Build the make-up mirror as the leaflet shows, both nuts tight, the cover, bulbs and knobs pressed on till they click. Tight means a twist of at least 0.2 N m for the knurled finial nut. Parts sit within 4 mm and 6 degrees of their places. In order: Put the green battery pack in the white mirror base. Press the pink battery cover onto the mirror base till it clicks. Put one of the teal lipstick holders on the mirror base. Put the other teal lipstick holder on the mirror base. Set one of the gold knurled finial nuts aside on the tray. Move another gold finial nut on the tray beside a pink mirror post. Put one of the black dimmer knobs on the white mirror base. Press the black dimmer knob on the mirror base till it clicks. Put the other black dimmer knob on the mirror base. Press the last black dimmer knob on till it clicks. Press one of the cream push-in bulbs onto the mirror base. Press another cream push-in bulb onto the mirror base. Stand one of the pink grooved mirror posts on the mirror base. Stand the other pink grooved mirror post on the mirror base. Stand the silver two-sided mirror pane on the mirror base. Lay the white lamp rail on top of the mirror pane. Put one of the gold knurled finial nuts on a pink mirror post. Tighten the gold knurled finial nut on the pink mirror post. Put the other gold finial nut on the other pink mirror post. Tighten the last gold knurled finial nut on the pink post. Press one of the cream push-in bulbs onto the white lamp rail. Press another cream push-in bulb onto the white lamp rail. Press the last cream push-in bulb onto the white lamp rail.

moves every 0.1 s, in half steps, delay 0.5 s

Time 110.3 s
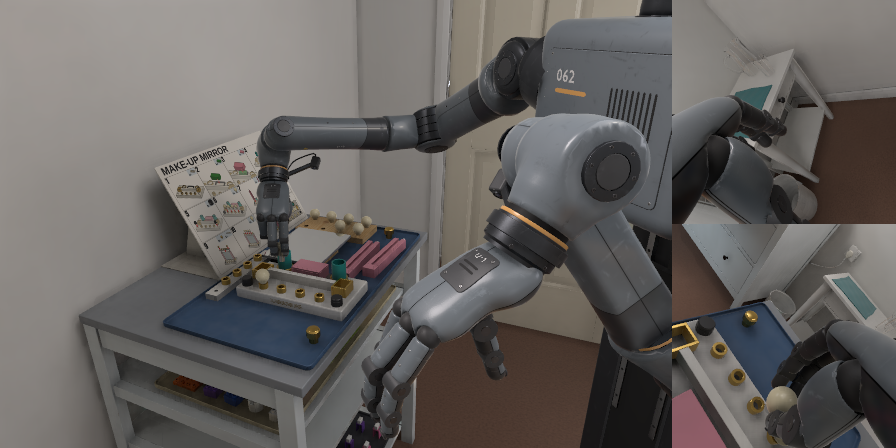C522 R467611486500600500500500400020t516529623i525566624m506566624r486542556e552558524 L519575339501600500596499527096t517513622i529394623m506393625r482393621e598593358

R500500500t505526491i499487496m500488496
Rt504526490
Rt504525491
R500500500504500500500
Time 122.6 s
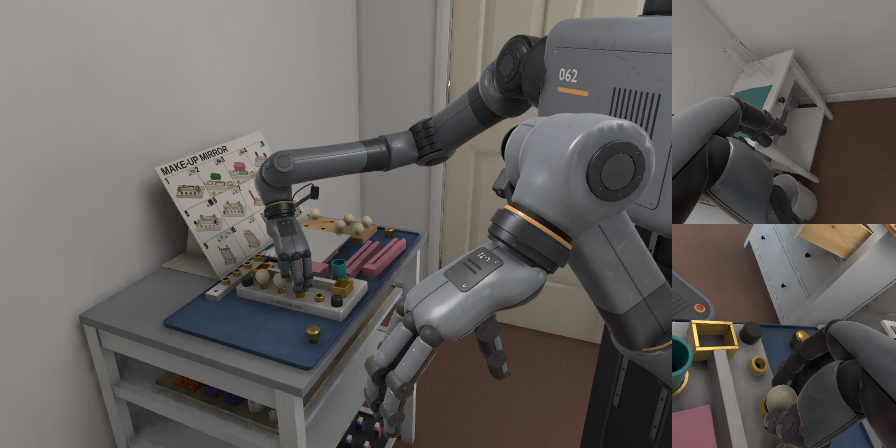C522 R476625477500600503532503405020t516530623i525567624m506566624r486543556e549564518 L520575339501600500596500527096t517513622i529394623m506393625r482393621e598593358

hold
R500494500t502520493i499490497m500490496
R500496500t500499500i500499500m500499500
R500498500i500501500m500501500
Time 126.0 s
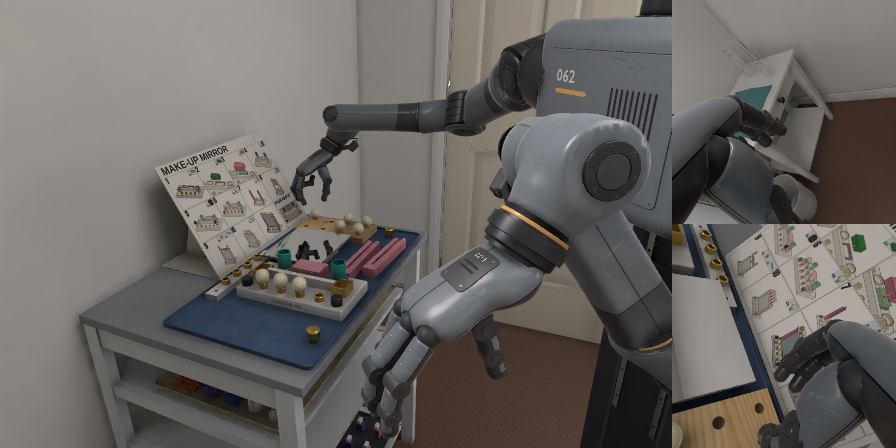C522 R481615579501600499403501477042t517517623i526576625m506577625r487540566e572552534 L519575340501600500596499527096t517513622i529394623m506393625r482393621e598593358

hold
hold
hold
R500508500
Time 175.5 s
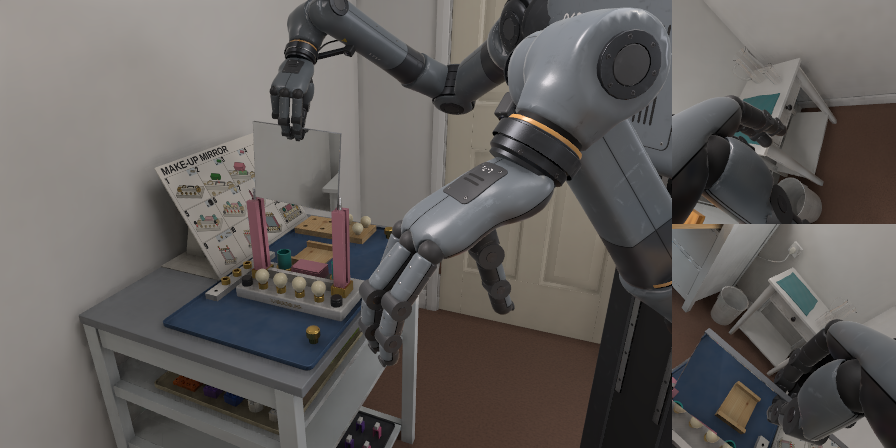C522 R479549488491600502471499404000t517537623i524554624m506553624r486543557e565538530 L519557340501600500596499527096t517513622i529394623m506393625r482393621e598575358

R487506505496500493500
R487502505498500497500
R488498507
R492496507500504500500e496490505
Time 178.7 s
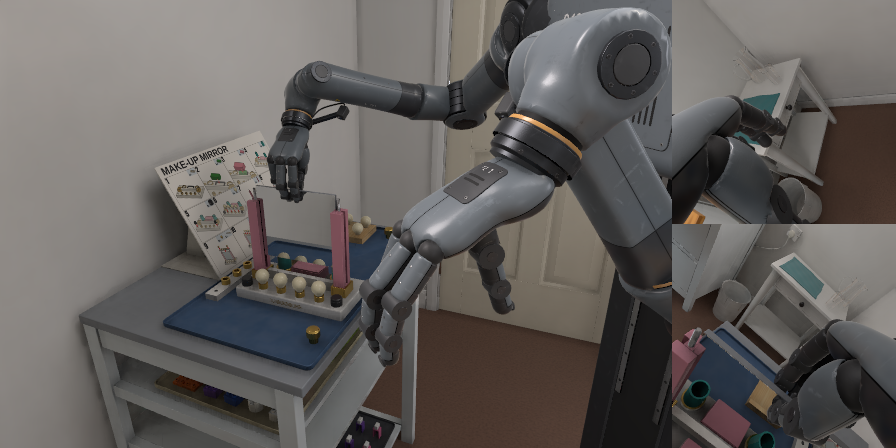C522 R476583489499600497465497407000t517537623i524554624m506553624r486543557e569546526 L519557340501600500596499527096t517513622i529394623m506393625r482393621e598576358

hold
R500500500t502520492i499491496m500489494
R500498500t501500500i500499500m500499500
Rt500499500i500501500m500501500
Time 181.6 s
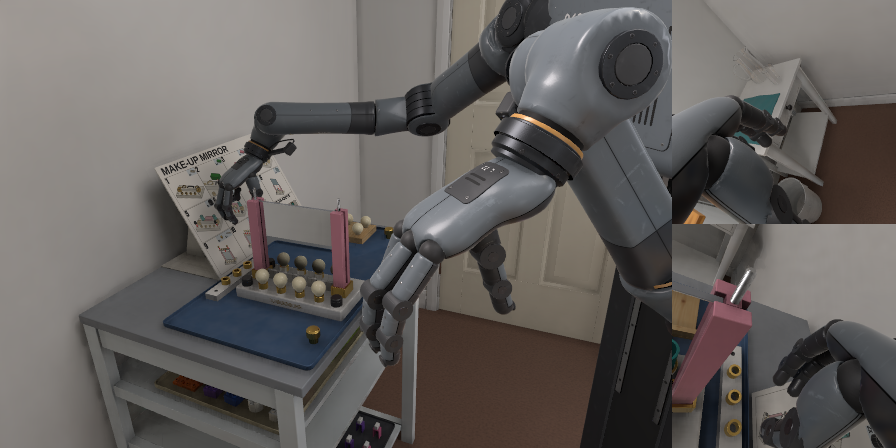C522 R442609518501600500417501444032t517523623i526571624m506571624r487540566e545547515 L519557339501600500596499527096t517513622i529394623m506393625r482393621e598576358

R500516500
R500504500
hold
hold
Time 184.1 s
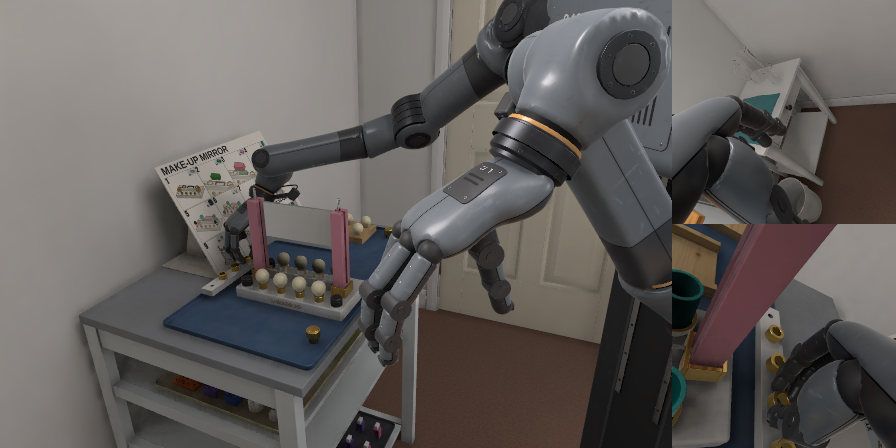C522 R442628517501600500417501444009t517535622i525562624m506561624r487541559e539550507 L519557340501600500596499527096t517513622i529394623m506393625r482393621e598576358

R502486499
R500470500
R500452500
R502436499
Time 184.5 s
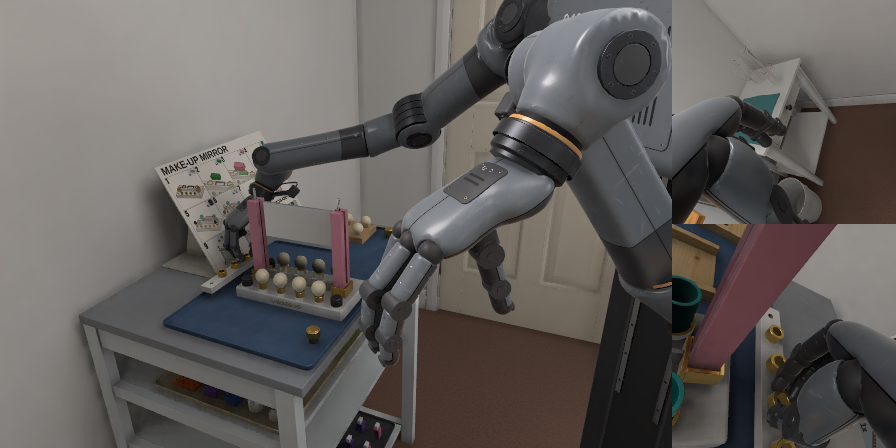C522 R442627517501600500417501444009t517535622i525562624m506561624r487542557e539550507 L519557340501600500596499527096t517513622i529394623m506393625r482393621e598576358

R501416502
R502404499
R502396499500498500500e517472536
R503396498500496500500
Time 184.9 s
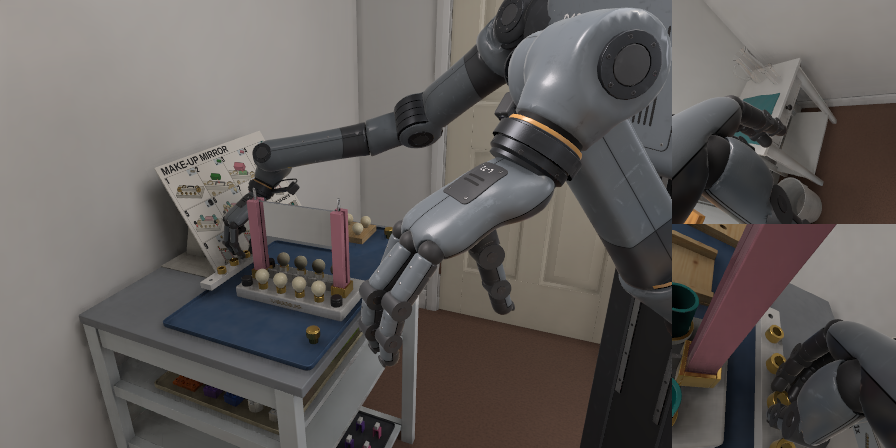C522 R442624517501600500417501444009t517535622i525562624m506561624r486542557e541550508 L519557339501600500596499527096t517513622i529394623m506393625r482393621e598576358

R506396494497490499500
R511396491497482499500
R519402484498470501500
R526412478498458501500
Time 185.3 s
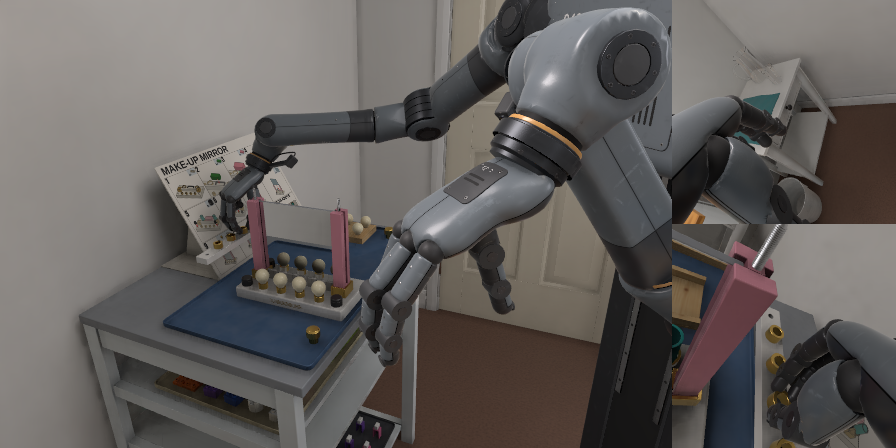C522 R442607517501600501417501444009t517535622i525562624m506561624r486542557e546548515 L519557340501600500596499527096t517513622i529394623m506393625r482393621e598576358

R530432473497450499500
R532454472497444499500
R532476472498444501500t504533484
R531486470498444501500
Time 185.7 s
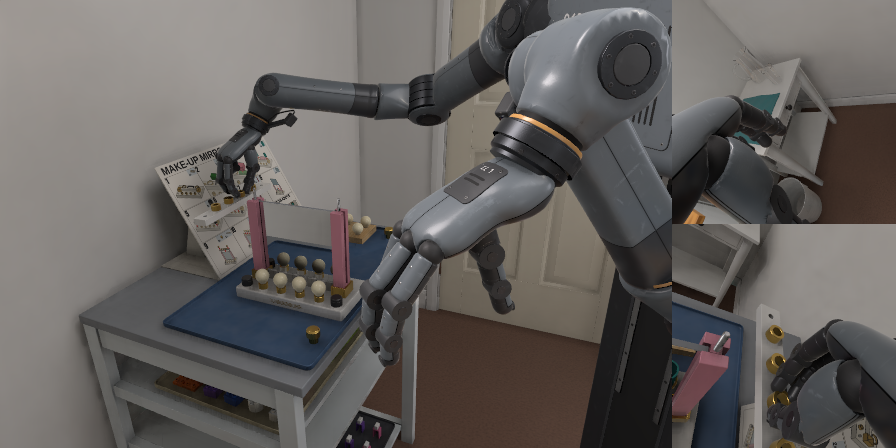C522 R444584516501600500422501438009t517535622i525562624m506561624r486542557e548541522 L519557340501600500596499527096t517513622i529394623m506393625r482393621e598576358

R532492472497444499500
R532492472497444499500
R534494471497444499500
R533494469497444499500e485482497
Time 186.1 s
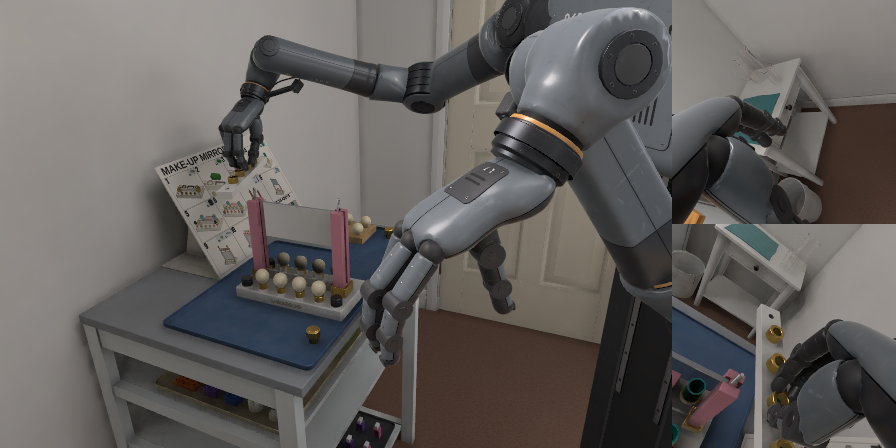C522 R450569511500600500449500414009t517535622i525562624m506561624r486542557e546535524 L519557339501600500596499527096t517513622i529394623m506393625r482393621e598576358

R533494469496444500500e489464509
R532492472496444500500e489452513
R532492472497446499500e487452510
R532496472498448501500e487462505
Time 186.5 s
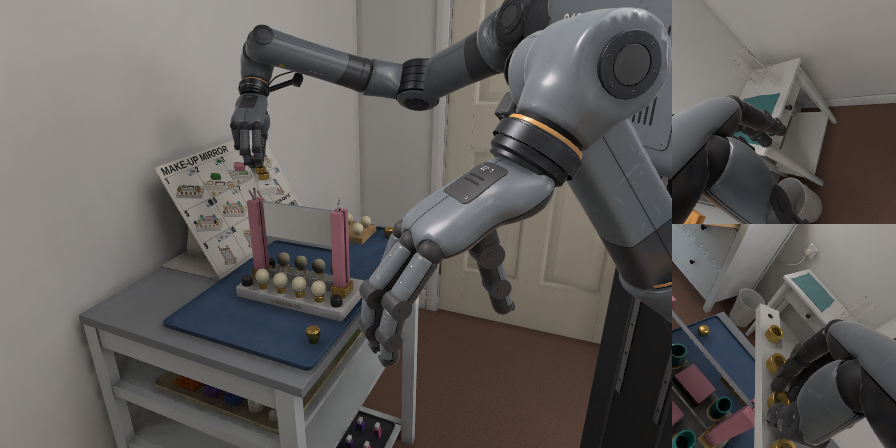C522 R457567505500600499488499401009t517536622i525562624m506561624r486542557e543533523 L519557340501600500596499527096t517513622i529394623m506393625r482393621e598576358

R525512476498458501500e492474502
R519528482497468499500e492490498
R511530491497482499500e495502496
R503526498500494500500e498506497
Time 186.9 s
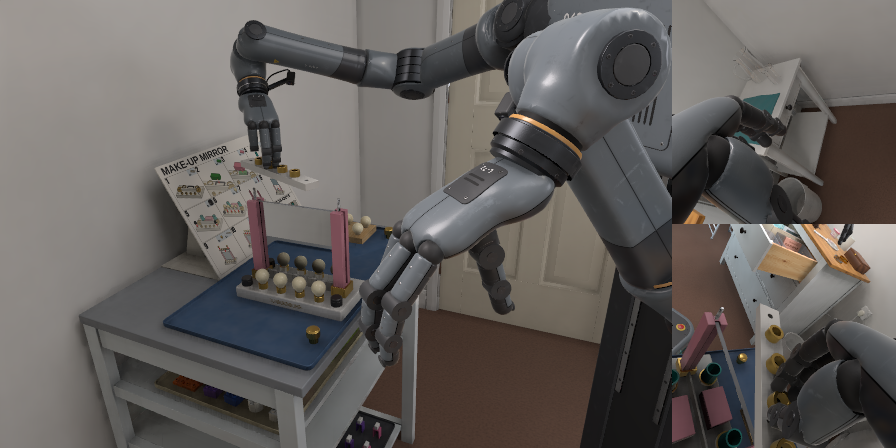C522 R465565498501600497531497405009t517536622i525562624m506561624r486542557e540526524 L519557340501600500596499527096t517513622i529394623m506393625r482393621e598575358

R500516500
R502504499
hold
hold
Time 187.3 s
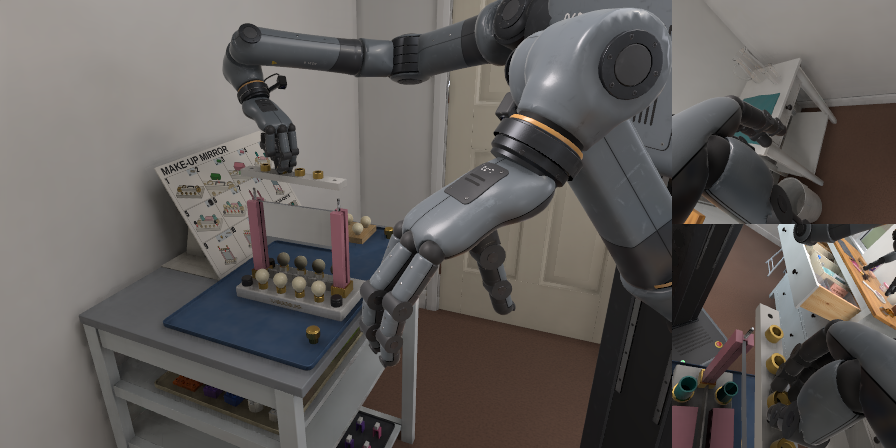C522 R471568493501600496560496420009t517536622i525562624m506561624r486542557e538521525 L519557339501600500596499527096t517513622i529394623m506393625r482393621e598576358

R501500502
R499504503501502497500
R499504503
R500504500
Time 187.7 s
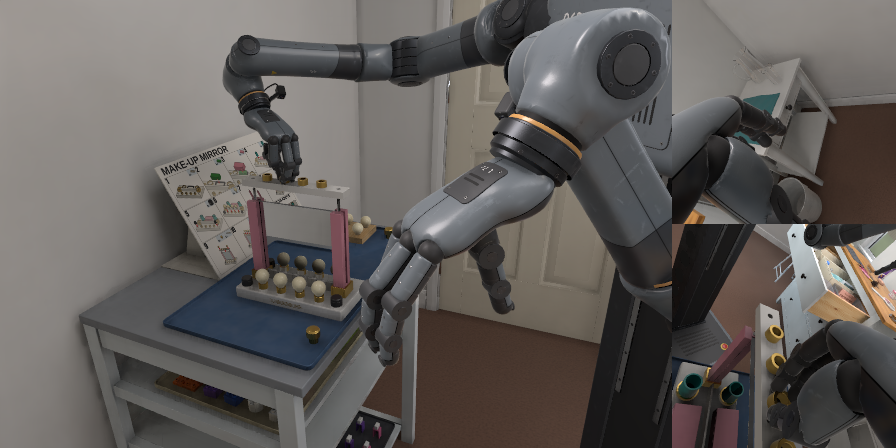C522 R471572493502600496562496422009t517536622i525562624m506561624r486542557e538522525 L519557340501600500596499527096t517513622i529394623m506393625r482393621e598575358

R500504500
R502504499
R502504499
R500506500
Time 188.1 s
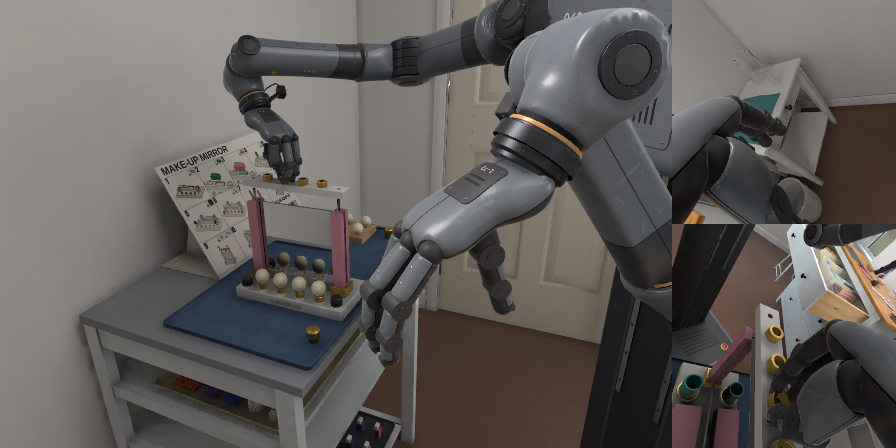C522 R471572493502600496561496421009t517536622i525562624m506561624r486542557e538522524 L519557340501600500596499527096t517513622i529394623m506393625r482393621e598575358

R500506500
R499504498
hold
R500500500
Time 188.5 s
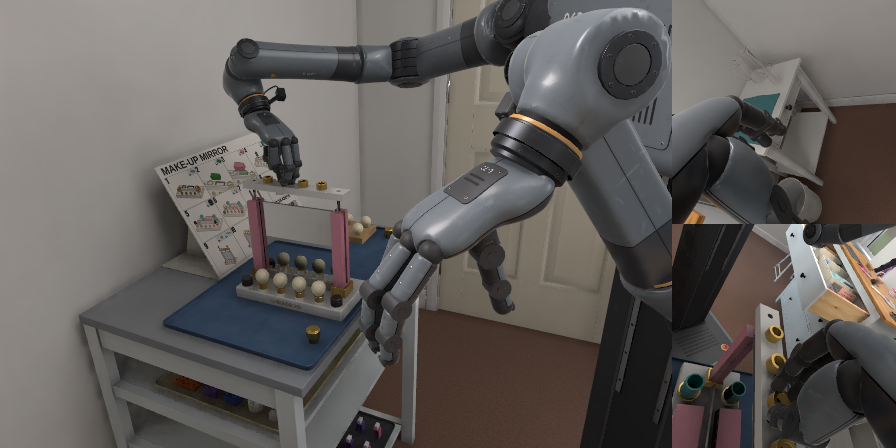C522 R471573493503600496561496421009t517536622i525562624m506561624r486542557e538522524 L519557339501600500596499527096t517513622i529394623m506393625r482393621e598575358

hold
Rt504532484m500481489
R502500499
R502510499
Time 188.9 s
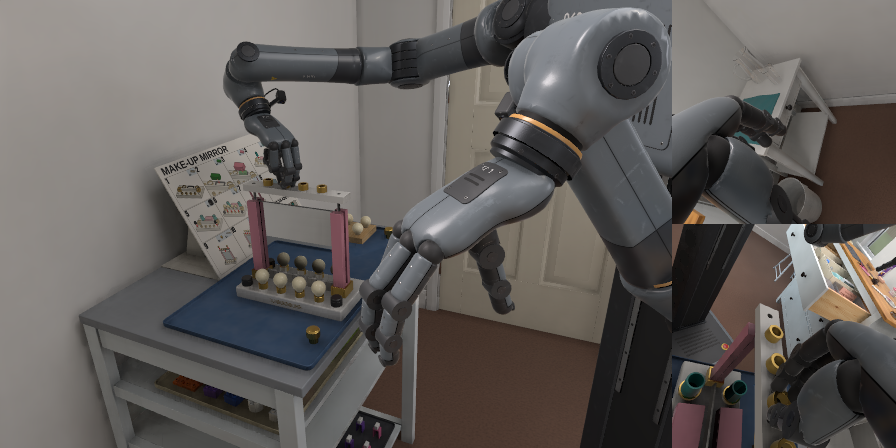C522 R471575493503600496561496421009t517536622i525562624m506561624r486542557e538523524 L519557340501600500596499527096t517513622i529394623m506393625r482393621e598575358

R500520500
R500524500
R500520500
R500512500
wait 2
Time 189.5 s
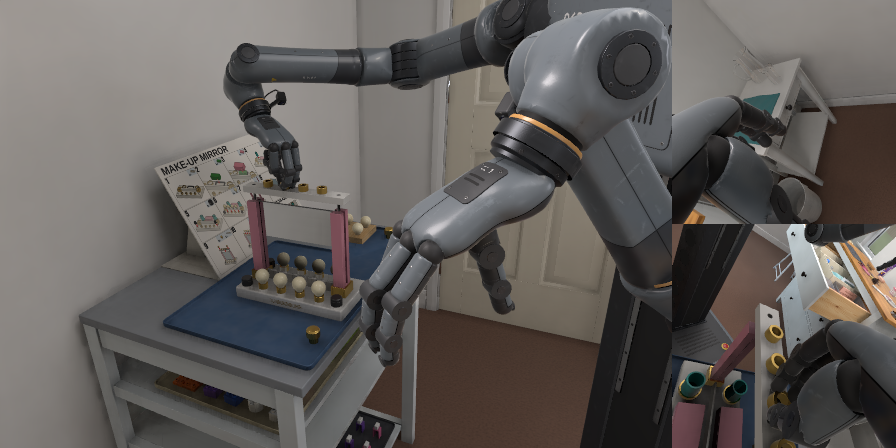C522 R471576493503600496561496421009t517535622i525562624m506561624r486542557e538523524 L519557340501600500596499527096t517513622i529394623m506393625r482393621e598575358

R502500499
Rt503525489i499485494m500485492
Rt501509498i500495499m500495498
R500500500t500499500i500501500m500501500
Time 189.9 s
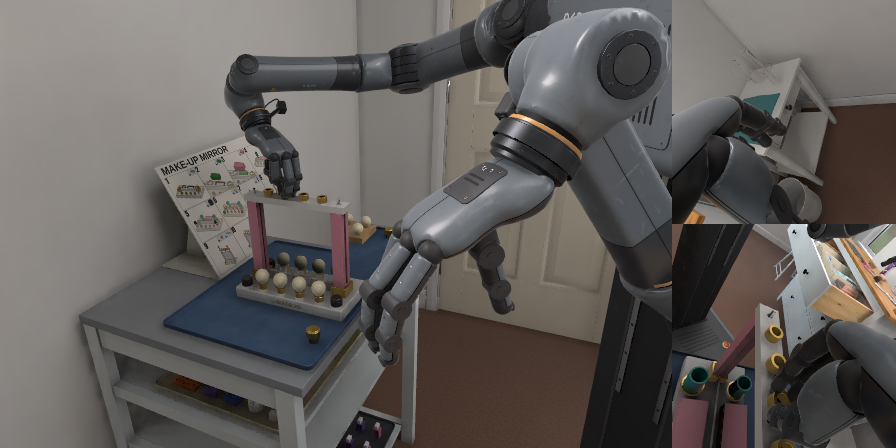C522 R471580493503600496561496421009t517535622i525562624m506561624r486542557e538525523 L519557340501600500596499527096t517513622i529394623m506393625r482393621e598575358

Rt500499500i500501500
R500500500t500499500i500502500m500502500
Rt500498500i500502500m500502500
Rt500493500i500505500m500505500r500499501
R500500500t500491500i501506500m500506500r500499505
Rt500491501i500503500m500504500r500498506
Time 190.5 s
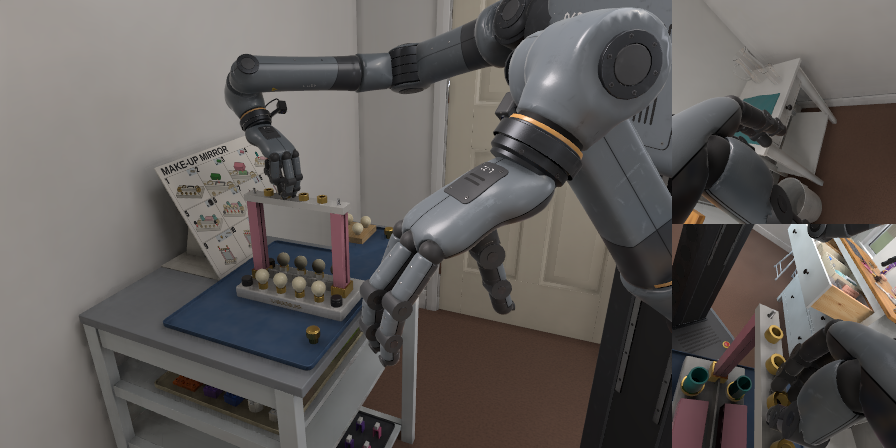C522 R471580493503600497561496421012t517534623i525563624m506561624r486542557e538525523 L519557339501600500596499527096t517513622i529394623m506393625r482393621e598575358

Rt500493501i500499500r500499506
Rt500495501r500499505
Ri500499500
R500500500r500500502
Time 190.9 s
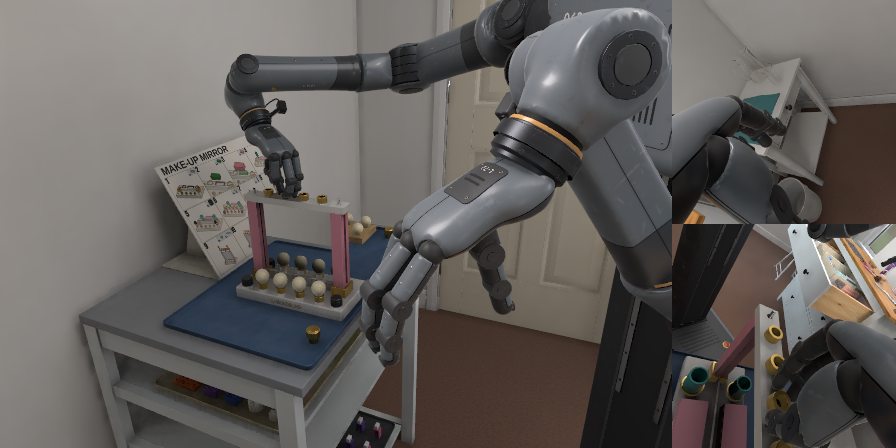C522 R471580493503600496561496421020t517530623i525568624m506566624r487542557e538525523 L519557339501600500596499527096t517513622i529394623m506393625r482393621e598575358

R500492500t500499501e497490499 L500492500e498492501
R498476501e497474499 L500476500e498476501
R500460500t500503500e499462498 L500460500e497462499
R502450499e500456500 L502450499e495456499
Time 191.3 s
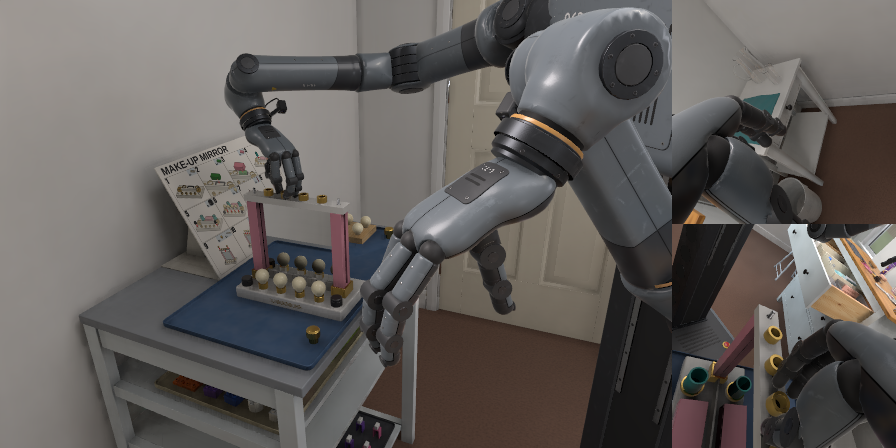C522 R471580493503600496561496421029t517523623i525568624m506569624r487540565e538525523 L519557339501600500596499527096t517513622i529394623m506393625r482393621e598575358

R502448499e500454500 L502448499e492456498
R500452500e500456500 L500454500e495458499
R500460500t500501500e500460500 L500460500e500460500
R500462500e499460498 L500462500e503460501
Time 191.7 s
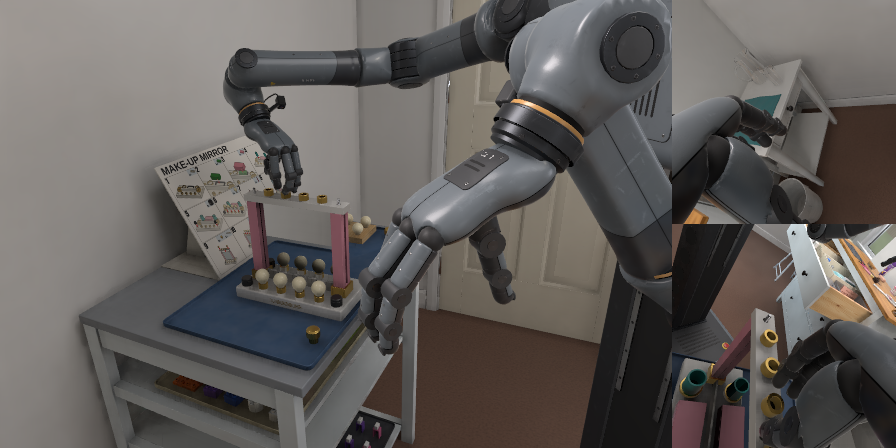C522 R471576493503600496561495421030t517522624i525568624m506569624r487540566e538522523 L519553340501600500596499527096t517513622i529394623m506393625r482393621e598573358

R500464500e499460498 L500464500e505460501
R500474500e498466497 L500474500e513464502
hold
hold
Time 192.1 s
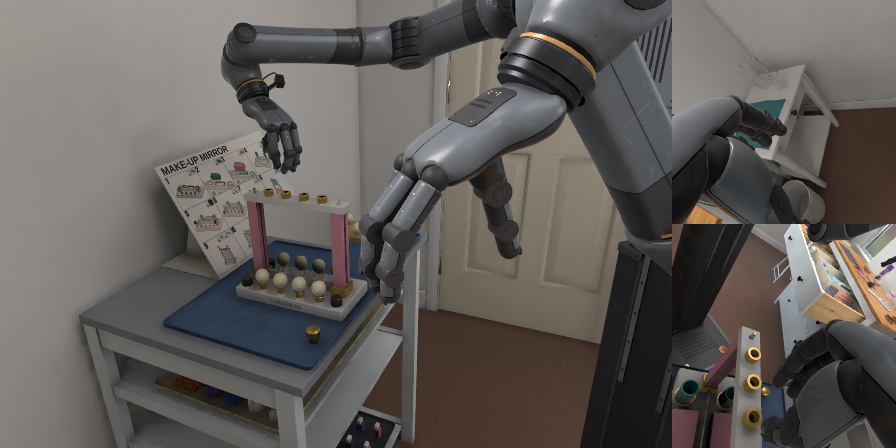C522 R471565493503600496561496421028t517524624i525568624m506569624r487540566e538513523 L519543339501600500596499527096t517513622i529394623m506393625r482393621e596563358

hold
hold
hold
R502484499
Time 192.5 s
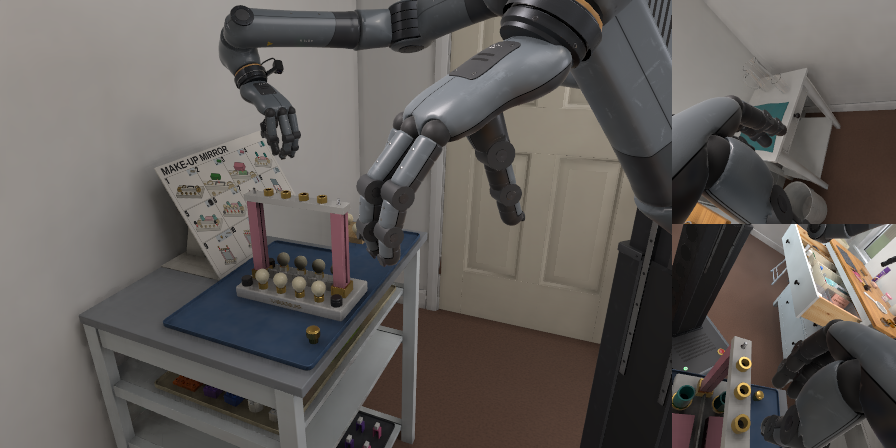C522 R471558493503600496561496421027t517525624i525568624m506569624r487540566e538504523 L519536339501600500596499527096t517513622i529394623m506393625r482393621e598555358

R502470496t500497500i500503500m500503500
R506458483t500495500i501506500m500505500
R510460466500502500500m500505500
R517494439502504499500
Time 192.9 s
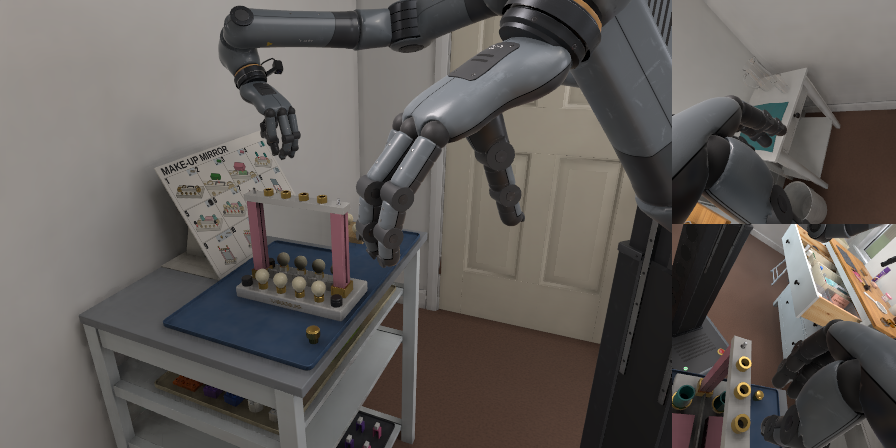C522 R471559493503600496561495421027t517525624i525568624m506569624r487540566e538504523 L519536339501600500596499527096t517513622i529394623m506393625r482393621e598554358

R524534419503504501500
R525554409
R525558409501504502500
R524564411e500532484
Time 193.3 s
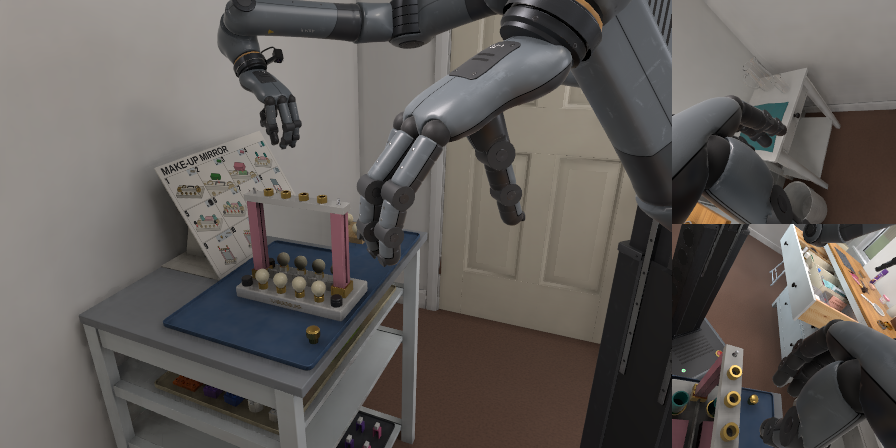C522 R472551489502600496561496421036t517521624i526573625m506573624r487540566e538501524 L519536340501600500596499527096t517513622i529394623m506393625r482393621e598554358

R523568417501504502500
R521574425501504502500
R521584434
R517594446501502502500
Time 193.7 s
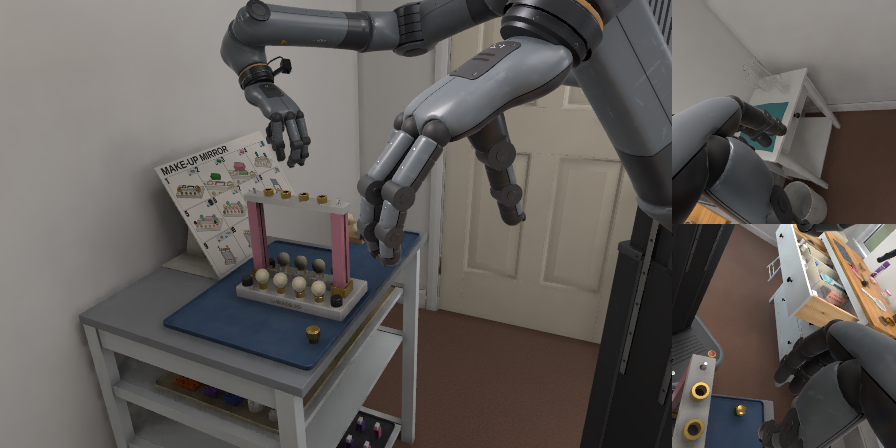C522 R477559473502600498559498419038t517520624i526574625m506574624r487540566e539506523 L519536339501600500596499527096t517513622i529394623m506393625r482393621e598554358

R512600458
R508604470
R504606484501502502500
R502606492
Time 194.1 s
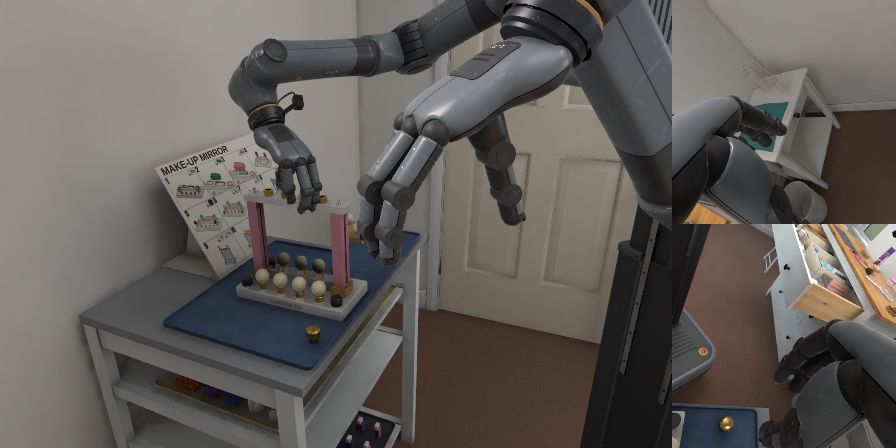C522 R482575455501600500557499418038t517520624i526574625m506574624r487540566e539514518 L519536339501600500596499527096t517513622i529394623m506393625r482393621e598554358

R502604499
R500592500
R500576500
R500554500
